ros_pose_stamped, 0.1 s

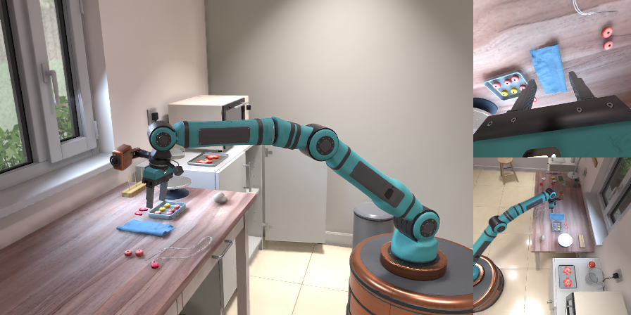R 1086 -184 115, 13 -10 -99, 75 66 3, 64. Camera 1383 1061 595, -42 -87 -26, -90 44 -3
pose: {position: {x: 1.0864, y: -0.1836, z: 0.1152}, orientation: {x: 0.410, y: 0.908, z: -0.018, w: 0.081}}
gripper: {position: 0.0641}

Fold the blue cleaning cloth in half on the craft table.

pose: {position: {x: 1.0924, y: -0.1800, z: 0.1203}, orientation: {x: 0.411, y: 0.907, z: -0.036, w: 0.080}}
